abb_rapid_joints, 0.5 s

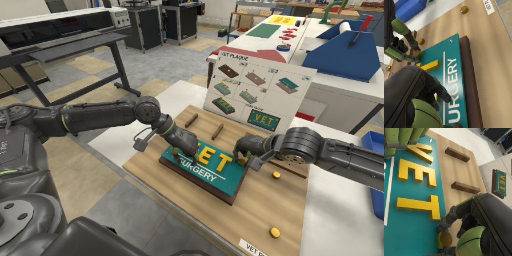R joints 86 33 -94 113 62 -54 37, 441 -3 73, 1 0 -100, 63 77 1, 3, tips 5 34 125, 27 60 126, 7 45 74, -10 41 66, -22 40 60. L joints 70 68 -77 123 98 -56 -30, 364 174 72, 0 0 -100, -19 98 0, 20, tips 15 -23 125, 15 -72 126, 6 -43 74, -10 -40 66, -21 -39 59. Torso joints 408. Base. Camera 95 33 531, 65 29 -70, 40 -92 0
T_ROB_R: MoveAbsJ [85.5,33.5,-94.2,112.9,62.2,-53.7,37.1], vmax, fine, tool0;
T_ROB_R: g_MoveTo 3.5;
T_ROB_R: Set_thumb [5.2,33.8,124.6];
T_ROB_R: Set_index [26.7,59.7,126.1];
T_ROB_R: Set_middle [6.6,44.9,74.0];
T_ROB_R: Set_ring [-10.0,41.3,66.1];
T_ROB_R: Set_little [-21.8,40.1,59.6];
T_ROB_L: MoveAbsJ [70.3,67.8,-77.3,122.8,98.2,-56.1,-30.3], vmax, fine, tool0;
T_ROB_L: g_MoveTo 19.8;
T_ROB_L: Set_thumb [15.0,-22.8,125.1];
T_ROB_L: Set_index [14.7,-72.1,125.8];
T_ROB_L: Set_middle [6.5,-43.2,74.4];
T_ROB_L: Set_ring [-9.7,-40.2,65.8];
T_ROB_L: Set_little [-21.3,-39.4,59.3];
Set_torso [408.0];
Set_base [0.0,0.0,0.0];

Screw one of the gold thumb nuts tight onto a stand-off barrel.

T_ROB_R: MoveAbsJ [85.6,33.4,-94.2,112.7,62.4,-53.8,37.0], vmax, fine, tool0;
T_ROB_R: g_MoveTo 0.0;
T_ROB_R: Set_thumb [19.1,39.4,121.6];
T_ROB_R: Set_index [17.2,53.6,123.1];
T_ROB_R: Set_middle [6.6,44.9,74.9];
T_ROB_R: Set_ring [-10.0,41.3,67.1];
T_ROB_R: Set_little [-21.6,40.2,59.3];
T_ROB_L: MoveAbsJ [68.9,67.8,-78.3,122.2,97.4,-55.1,-31.4], vmax, fine, tool0;
T_ROB_L: g_MoveTo 28.9;
T_ROB_L: Set_thumb [13.1,-15.8,125.1];
T_ROB_L: Set_index [14.7,-75.2,126.8];
T_ROB_L: Set_middle [6.4,-43.2,74.5];
T_ROB_L: Set_ring [-9.7,-40.3,65.6];
T_ROB_L: Set_little [-21.0,-39.3,59.4];
Set_base [0.0,0.1,0.0];
